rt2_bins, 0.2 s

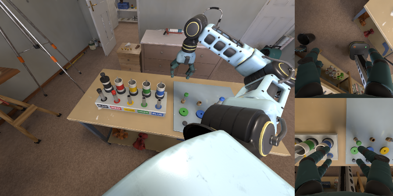R 367 -447 242, 0 0 -100, -70 -71 0, 65, tips 18 -40 131, 19 41 131, -19 40 131, -19 -40 131. L 442 360 323, 0 0 -100, 0 -100 0, 112, tips 19 66 131, 19 -66 131, -19 -66 131, -19 66 131. Base. Head -35 52. Camera 114 -44 589, 50 -36 -79, -58 -81 0

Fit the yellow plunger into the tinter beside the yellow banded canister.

0 104 99 121 128 128 128 105 128 128 128 128 128 128 128 128 128 128 128 128 128 128 128 128 128 128 0 128 128 128 128 128 128 128 128 128 128 128 128 128 128 128 128 128
